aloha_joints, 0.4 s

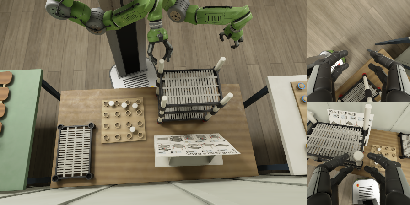R joints -67 -36 79 81 92 131 -84, 367 82 428, 66 -5 -75, -6 -100 0, 44, tips 19 -31 146, 18 29 146, -18 21 145, -18 -22 146. L joints 47 -22 70 67 111 139 -76, 307 533 317, -13 24 -96, 87 49 0, 52, tips 18 34 147, 18 -34 146, -18 -34 146, -18 34 147. Torso joints 825. Base. Camera 844 -131 1266, -31 12 -94, 32 95 2
[0.816, -0.390, 1.214, 1.165, 1.940, 2.422, -1.335, 0.41, 0.018, 0.034, 0.147, 0.018, -0.034, 0.146, -0.018, -0.034, 0.146, -0.018, 0.034, 0.147, -1.174, -0.635, 1.383, 1.417, 1.608, 2.291, -1.467, 0.35, 0.019, -0.031, 0.146, 0.018, 0.029, 0.146, -0.018, 0.021, 0.145, -0.018, -0.022, 0.146, 0.825, 0.000, 0.000, 0.000]

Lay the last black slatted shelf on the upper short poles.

[0.805, -0.398, 1.325, 1.110, 1.865, 2.510, -1.418, 0.41, 0.018, 0.034, 0.146, 0.018, -0.034, 0.146, -0.018, -0.034, 0.146, -0.018, 0.034, 0.146, -1.171, -0.637, 1.456, 1.389, 1.564, 2.347, -1.536, 0.46, 0.018, -0.038, 0.146, 0.018, 0.038, 0.147, -0.018, 0.037, 0.147, -0.018, -0.036, 0.147, 0.825, 0.000, 0.000, 0.000]
